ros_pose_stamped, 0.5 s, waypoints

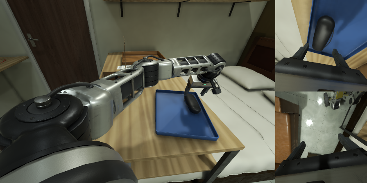R 275 -346 1063, 0 0 -100, 0 100 0, 110. L 630 342 930, 20 28 -94, -82 57 0, 79. Base. Head 57 34. Camera 89 74 1291, 46 69 -56, 83 -55 0
right_pose: {position: {x: 0.2746, y: -0.3455, z: 1.0625}, orientation: {x: 0.001, y: 1.000, z: 0.000, w: 0.000}}
right_gripper: {position: 0.1100}
left_pose: {position: {x: 0.6300, y: 0.3421, z: 0.9304}, orientation: {x: -0.459, y: 0.871, z: 0.080, w: 0.155}}
left_gripper: {position: 0.0791}
base: {forward: 0.0000, left: 0.0000, turn_left: 0.000}
head: {pan: 0.988, tilt: 0.590}

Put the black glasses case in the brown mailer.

left_pose: {position: {x: 0.6305, y: 0.3410, z: 0.8692}, orientation: {x: -0.451, y: 0.875, z: 0.079, w: 0.156}}
base: {forward: 0.0001, left: 0.0000, turn_left: 0.000}
